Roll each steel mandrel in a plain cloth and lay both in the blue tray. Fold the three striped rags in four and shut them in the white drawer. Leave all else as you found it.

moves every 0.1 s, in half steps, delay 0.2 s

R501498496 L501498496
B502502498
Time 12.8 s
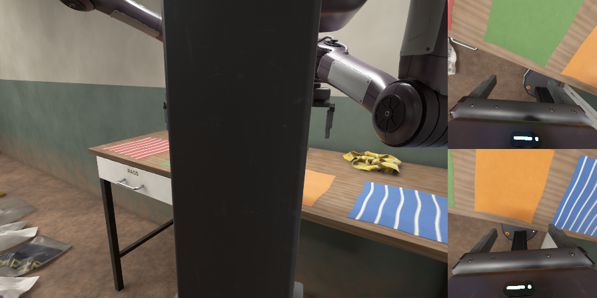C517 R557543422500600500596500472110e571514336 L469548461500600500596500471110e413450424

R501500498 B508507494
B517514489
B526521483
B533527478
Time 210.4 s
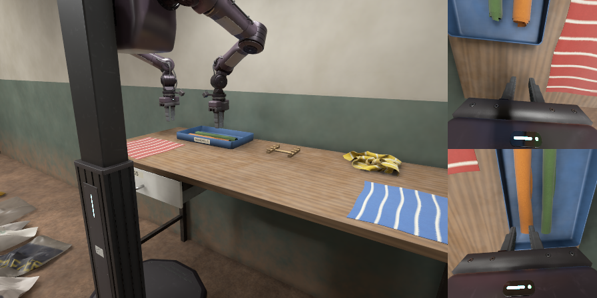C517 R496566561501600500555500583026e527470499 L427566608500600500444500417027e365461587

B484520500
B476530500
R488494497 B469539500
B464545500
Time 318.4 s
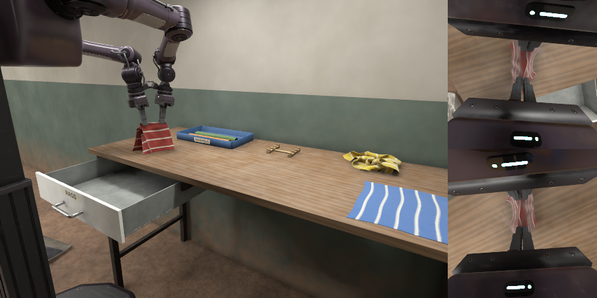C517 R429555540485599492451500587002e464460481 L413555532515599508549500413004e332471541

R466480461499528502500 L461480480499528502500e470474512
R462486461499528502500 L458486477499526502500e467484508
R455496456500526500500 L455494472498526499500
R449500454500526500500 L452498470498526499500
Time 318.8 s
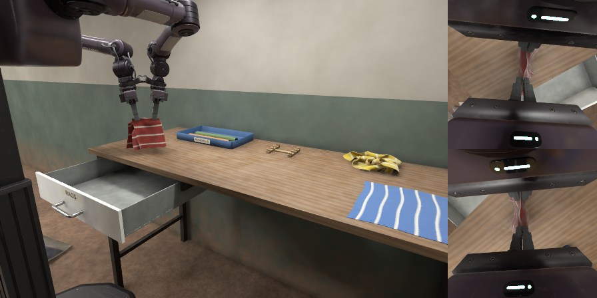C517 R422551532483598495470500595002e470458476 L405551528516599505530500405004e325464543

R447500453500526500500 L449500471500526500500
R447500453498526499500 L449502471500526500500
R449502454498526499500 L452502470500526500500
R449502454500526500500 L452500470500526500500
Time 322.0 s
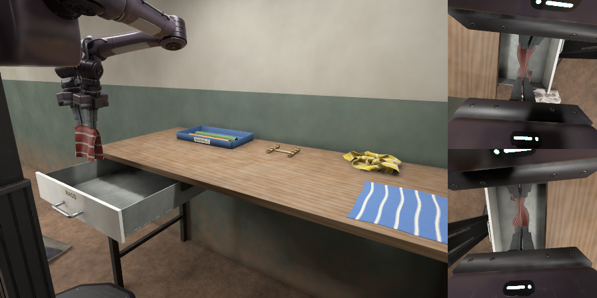C517 R376552491485598509551500586002e458469483 L360552502514599491449499414003e286463538

hold
hold
hold
hold
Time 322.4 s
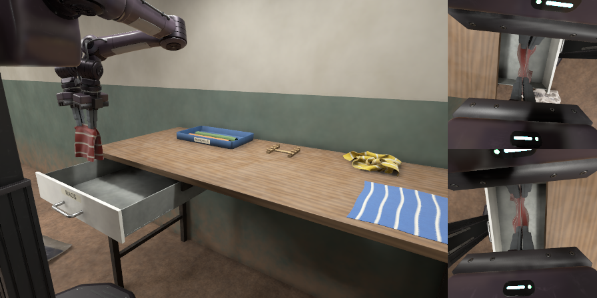C517 R376552491485598509551500586002e458469483 L360552502514599491449499414003e286463538

hold
R501500496 L499500497
R497506492 L496506494
R490514487497502501500 L489514489499502502500
R481526482 L481526484497502501500
R475538475497502501500 L473538476497502501500
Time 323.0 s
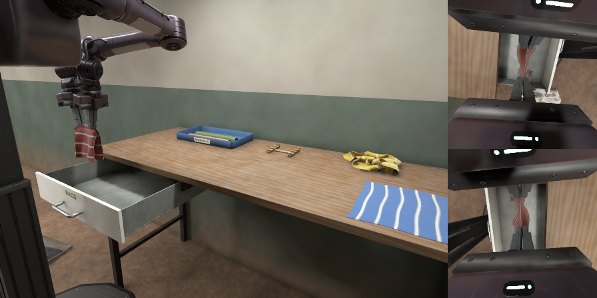C517 R375553491485598509551500586002e457469484 L359552501514599491449499414003e286463538

R469546470495504502500 L468546472497504503500
R467548470495504502500 L467548470497504503500
R467548470495504502500 L467548470497504503500
R469548470496504505500 L469548470495504502500
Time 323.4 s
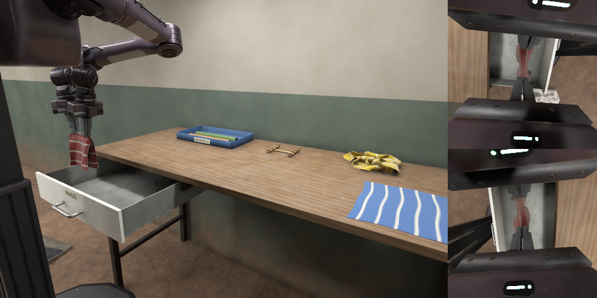C517 R369562486484598506553504584002e451478484 L353562496512598487446496416003e282469535

R473546470494502504500e483530493 L472544472495502502500
R477542472494502504500e485524494 L476542473494502504500
R482538474493502506500 L480540475493502506500
R486536475491500505500 L484536474491500505500
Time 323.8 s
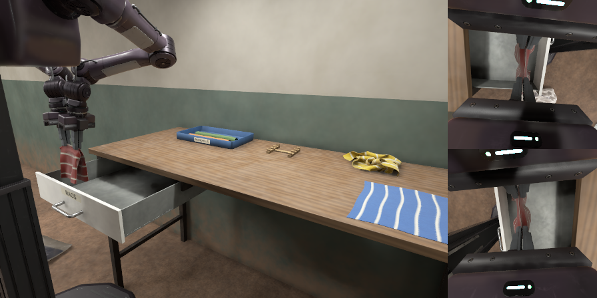C517 R362572480481598502555509583002e446485483 L346572490510598483445492417003e279473532

R488536476491500505500 L488534476491500505500
R488536476491500507500 L487534478491500505500
R490532481491500505500 L488532482493500506500
R494528487494500504500 L494528489494500504500
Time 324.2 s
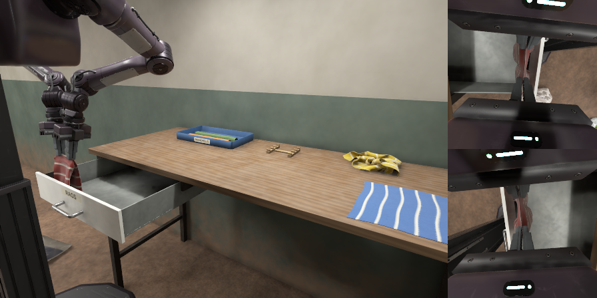C517 R359581475477597496555516582002e446491480 L343581485506597477445484418003e281477532

R501524496497500503500 L501522498
R510518508 L508516507499500502500
R512514513 L511514515
R514514514 L513512516
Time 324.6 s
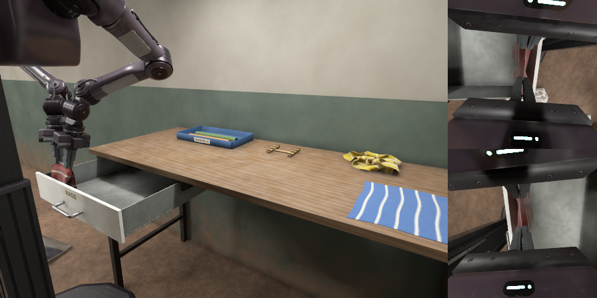C517 R358587474475596493554521581002e446493478 L342587484504596473446480419003e283480532

R515512517 L513512516
R514512518e505492504 L512512518
R514512518e502492505 L512512518
R514514518 L513514520
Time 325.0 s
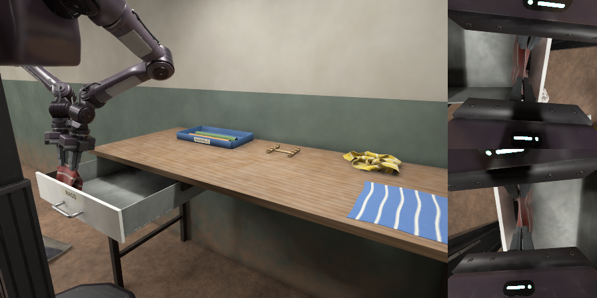C517 R361590478474596493554521581002e447492478 L345590488503596473446479419003e286482532

R515516517 L514516518e520502508
R517520517 L515518517503500499500
R515524517503500499500 L514522518
R515526517503500497500 L514524518503500497500
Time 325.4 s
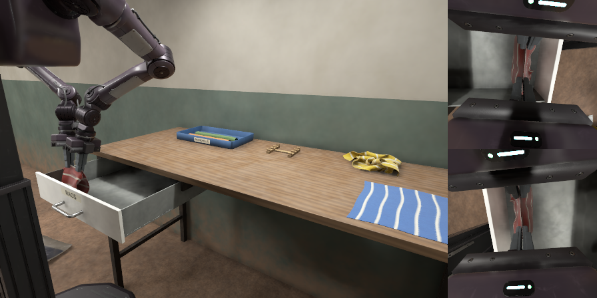C517 R363593482474596493554521581002e447492478 L348594493503596474446479419003e290483534

R513526516503500497500 L512526518503500497500
R513524516503500497500 L513526516505500498500
R514526514505500498500 L513526516505502498500
R514526514505500498500 L512526518505500498500
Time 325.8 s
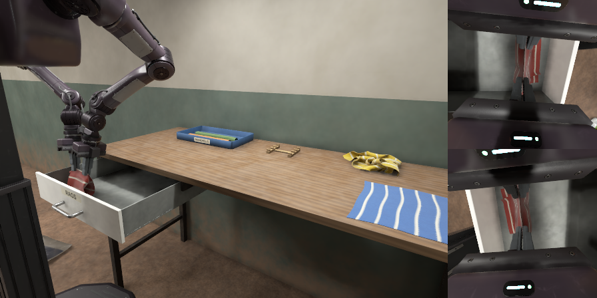C517 R366599486476597494554518582002e446493478 L350599497505597475446482418003e292484533

R514526514506500496500 L511526515505500498500
R512526513506500496500 L509524514506500496500
R510526513506500496500e486504503 L508524512506500496500
R511526511506500496500e486504503 L508524512506500496500
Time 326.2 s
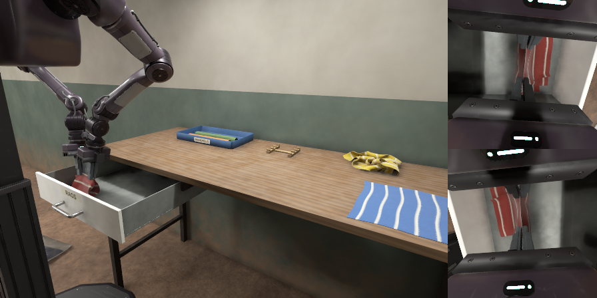C517 R369605490478598499555513583002e445495477 L353605501507598479445487418003e295488533

R511524511504500495500 L508524512505500498500
R510522508503500497500 L508522512505500498500
R510518508 L509518510
R508514507503500499500 L506514507503500499500
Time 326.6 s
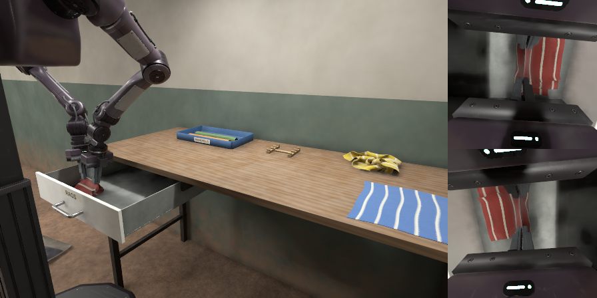C517 R371611493481598502555509583002e442497477 L355611504510598483445491417003e297490531

R507510505 L505508504
R504506501 L503504503
L502502501
R501500496
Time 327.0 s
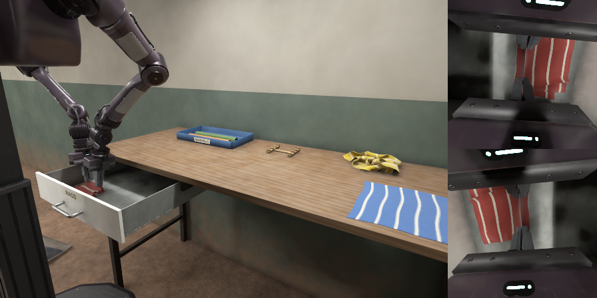C517 R372614495482598503555507583002e441498477 L357614506511598484445493417003e299492531

hold
hold
R501498498500502500510 L500498500502500501510
R503498499
R503500499503500499500 L500498500503500499500
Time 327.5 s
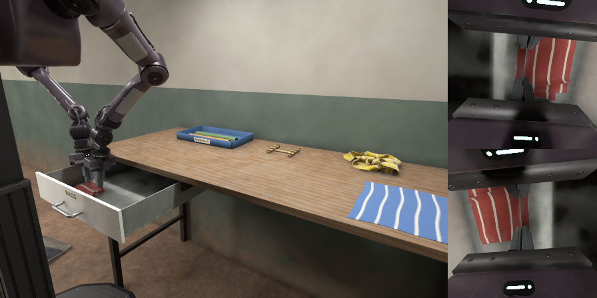C517 R372614495482598504555507583002e441498477 L357614506511598485445493417003e299492531

R502500501503500497513 L502498501503502499509
R499498502 L503498499503502499500
R501496503504500500503 L504498500503500497503
R503496503508500497500 L504496500506500496500
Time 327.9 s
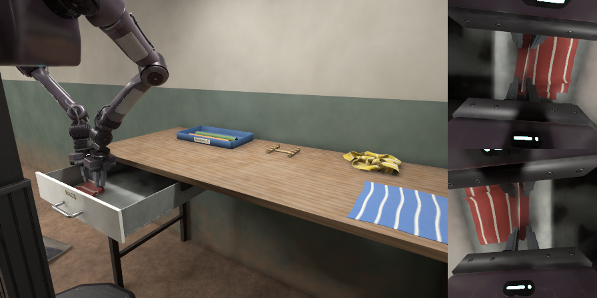C517 R373614496483598505556506583015e441498477 L357614506511598486444495417015e298492531

R505496504507500494500 L504494501506500496500
R505494504509500495500 L503494503509500495500
R505490504510500495500 L504492506509500493500
R506486507511500494500 L507486505511500494500e492490503
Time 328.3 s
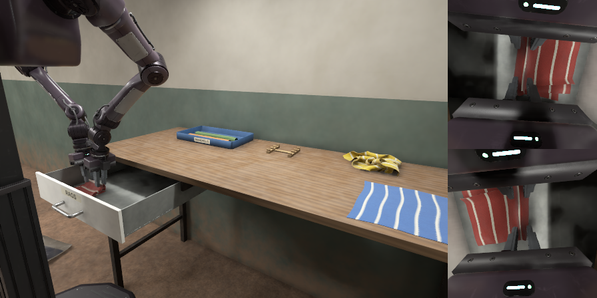C517 R373614497486598510556499583018e441497477 L358613507515599491444501417018e296491531

R510482508512502492500 L507482509512500492500e491488505
R509476506512500492500 L508476507512500492500
R509472506509500493500e505484510 L504472506509500493500
R506468500e506482511 L503466503506500496500
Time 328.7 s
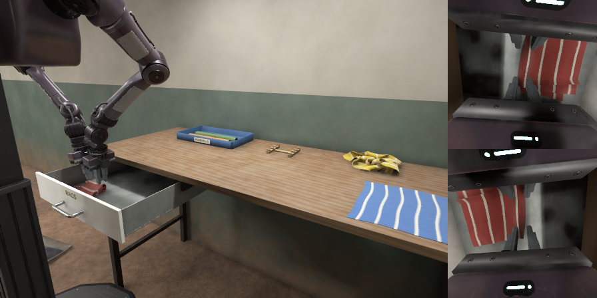C517 R375610499492598519556489582018e442496478 L359610509520598499444511418018e293489531

R507462494503500499505 L498462499503500499505
R511454487501500498500 L499454497
R520448482498500499508 L501448496500500504508
R528442477494500500500 L503442493500500506500
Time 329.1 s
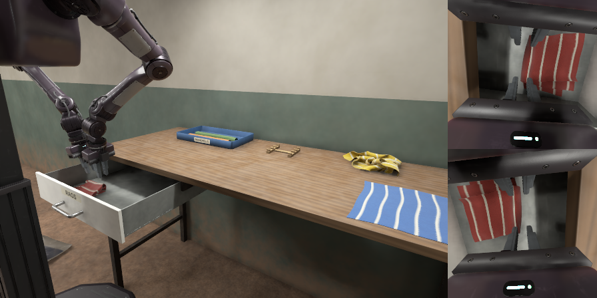C517 R376601498494598521555486582018e446492479 L359601510522597502445514418018e289484532

R535438471494500500507e544464498 L504438491498500506512
R536434469494500500500e545460496 L504436491497498507500e501472513
R538436470492500499500e544460492 L506434491497498507500e509474514
R543438474492500499500e544460487 L509436495499498508500e516478515
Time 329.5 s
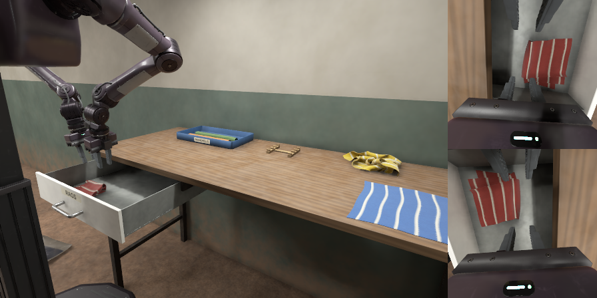C517 R384588493494598517555489583030e456484478 L359588509518598501445510417030e287479534

R547442478492500499503e544458485 L512442498499498508503e521480517
R555446485493498497500 L517446505499498508500
R562452490491496494500 L522450511498496510500
R564452495490496494500 L525452514499494513500
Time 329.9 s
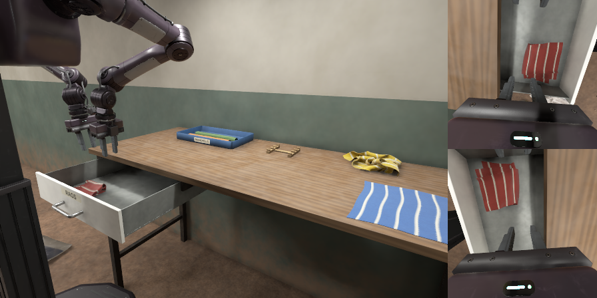C517 R394575488495599511555494583033e466475475 L362575509512599500445507417033e291474537

R565454498489496496503 L525454514502494512503
R563458497491494496500 L523456513502496512500
R557460497493496495500 L519460512500496511500e549470517
R542470497495498496500 L514470508500496506500e540466514
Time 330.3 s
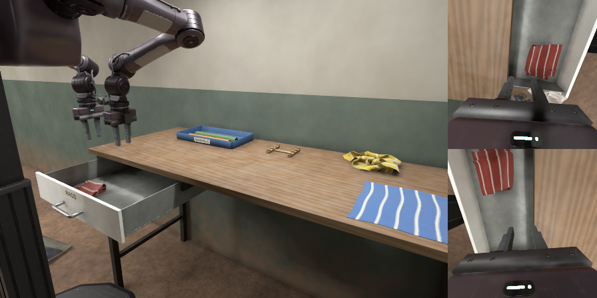C517 R408565488498600503551498586036e475465469 L367565513504600500448502414036e301471541

R525480497494498498500 L509482506500498504500e526472510
R510490497 L503490503
hold
R498500499501500498500
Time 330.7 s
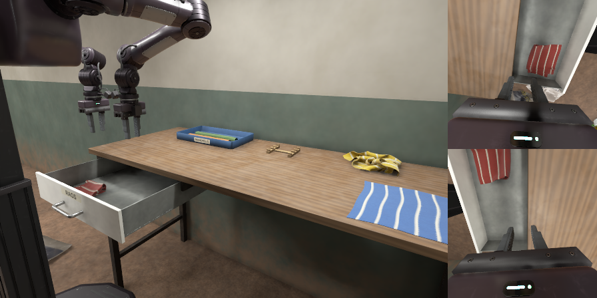C517 R415560488500600500550500586036e478461465 L369560514500600500450500414036e308465543

hold
hold
hold
hold
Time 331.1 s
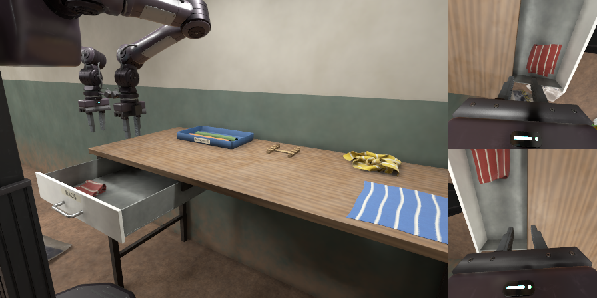C517 R415560488500600500550500586036e478461466 L370560514500600500450500414036e308465543

hold
L501498498
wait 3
B500498499
B500492496
B500483492
B500474487
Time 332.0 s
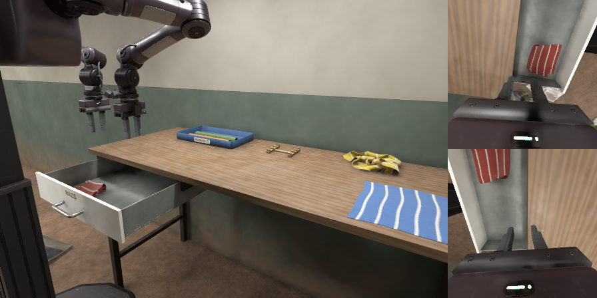C517 R415560488500600500550500586036e479461465 L370560514500600500450500414036e310465543

B500466483
L507498492 B500459479
B500452476
B499448474
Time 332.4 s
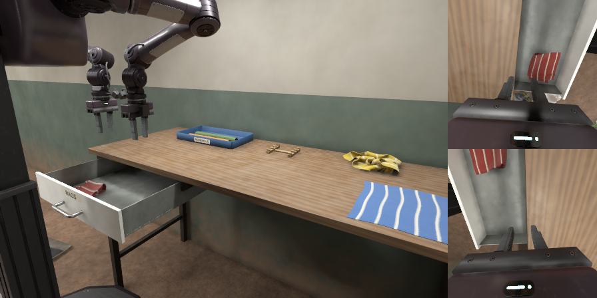C517 R429560480500600500554500584036e494461452 L385560508500600500446500416036e329465539

B499444472
B499441470
B499438469
B499438469
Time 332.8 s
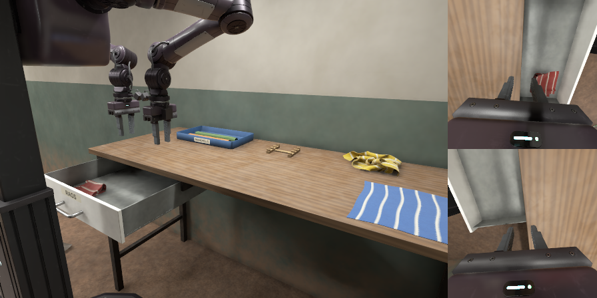C517 R454560463500600500561500579036e517461430 L412560495500600500439500421036e359465531

B500439469
B500441470
B499445472
B499450475
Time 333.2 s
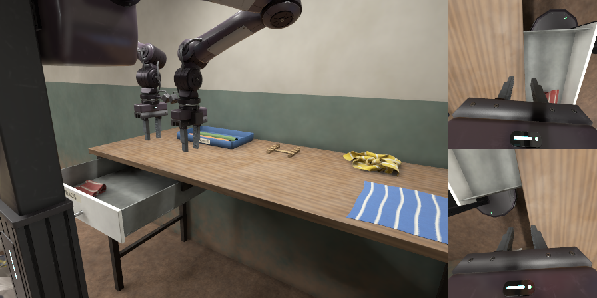C517 R482560441500600500568500573036e541461403 L443560477500600500432500427036e393465518

B500455477
B500461481
B500468484
B500477488
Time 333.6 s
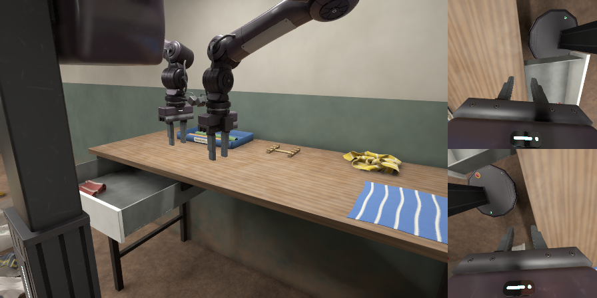C517 R502560422500600500574500568036e556461381 L466560461500600500426500432036e418465506

B500485492
hold
B504496497
B511491492
